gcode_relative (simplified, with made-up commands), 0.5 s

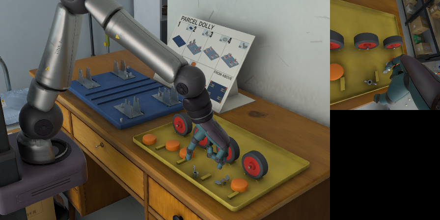R 371 -322 67, -23 19 -96, 75 -60 -29, 49, tips 15 3 124, 15 90 125, 6 43 75, -10 40 66, -22 39 60. Base. Camera -258 -977 661, 54 71 -44, 80 -60 0

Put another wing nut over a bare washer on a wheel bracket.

G91 G1 X0.0 Y0.0 Z0.0 A0.0 B0.0 C0.0 S60.6
M100 (thumb) 0.0 -9.0 0.1
M100 (index) 0.0 10.3 0.0
